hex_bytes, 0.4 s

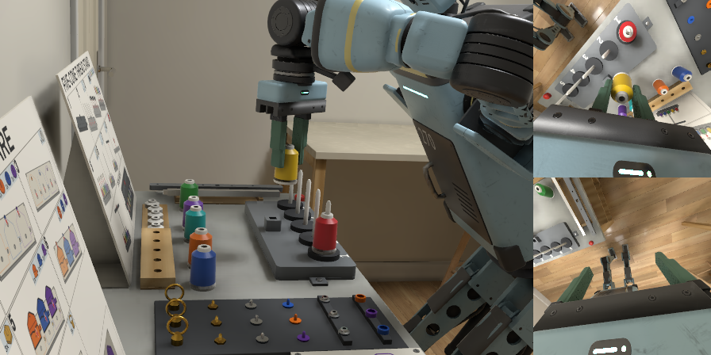R 70 47 1444, 0 100 0, -7 0 100, 110. L 48 221 979, 0 100 0, -70 0 -71, 34. Base. Camera 383, 2 25 97, 100 -7 0

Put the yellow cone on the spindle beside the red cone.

8008008008008008000009546387DA800800800C9F800800800
